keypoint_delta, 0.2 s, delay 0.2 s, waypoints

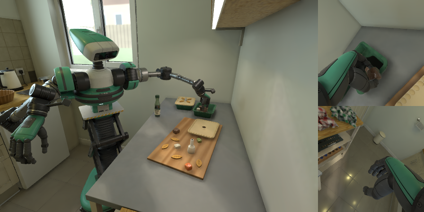R -424 363 462, 0 100 0, -10 0 -99, 40, tips 15 19 124, 21 74 125, 4 74 126, -12 75 122, -27 77 109. L 344 455 1118, -1 100 0, -70 0 -71, 19, tips 15 -23 124, 15 -69 126, 6 -45 64, -10 -42 58, -22 -41 52. Base. Camera 540, 0 36 93, 100 0 0

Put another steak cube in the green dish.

R500500500501500505500500496t500499500i500500501m500500500r500500500l500500500 L524499520514501508488500493t501493499i501507499m500500500r500501500l500500500 B500500500
